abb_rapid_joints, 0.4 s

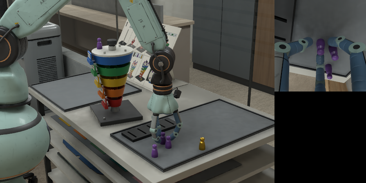R joints 34 38 111 10 25 56, 363 -261 812, 0 0 -100, -16 -99 0, 34, tips 0 -25 147, 22 13 147, -22 13 147. Torso joints 275. Base. Camera -327 -1188 1389, 51 79 -34, 83 -55 -3
MoveAbsJ [33.6,37.7,110.9,10.2,25.2,56.5], vmax, fine, tool0;
g_MoveTo 34.3;
Set_thumb [0.0,-25.1,146.7];
Set_index [22.0,12.5,146.5];
Set_middle [-21.7,12.5,146.6];
Set_torso [275.0];
Set_base [0.0,0.0,0.0];

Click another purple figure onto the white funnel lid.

MoveAbsJ [33.5,38.4,110.9,10.5,24.4,56.2], vmax, fine, tool0;
g_MoveTo 26.1;
Set_thumb [0.0,-20.1,146.7];
Set_index [18.0,10.5,146.5];
Set_middle [-17.7,10.5,146.5];
Set_base [0.0,0.1,0.0];
